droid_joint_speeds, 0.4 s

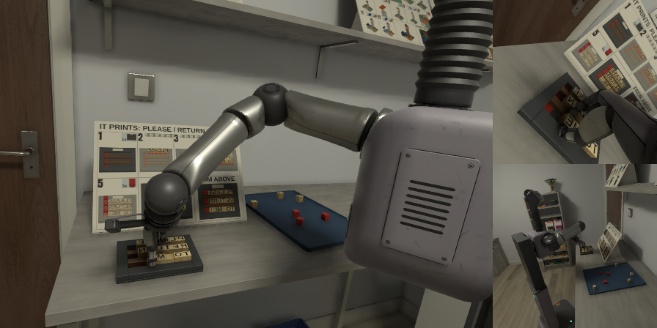R joints 103 3 55 94 71 80 -47, 492 38 29, 1 -1 -100, 78 -62 1, 15, tips 13 19 104, 13 55 105, 5 38 53, -8 37 47. Torso joints 821. Base. Camera 74 439 379, 46 -86 -23, -86 -49 10

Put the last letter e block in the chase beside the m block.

[0.00, -0.01, 0.00, 0.01, 0.00, 0.01, 0.01, 0.75, 0.000, -0.003, 0.000, 0.000, 0.004, 0.000, 0.000, 0.000, 0.000, 0.000, 0.000, 0.000, 0.000, 0.000, 0.000, 0.000]
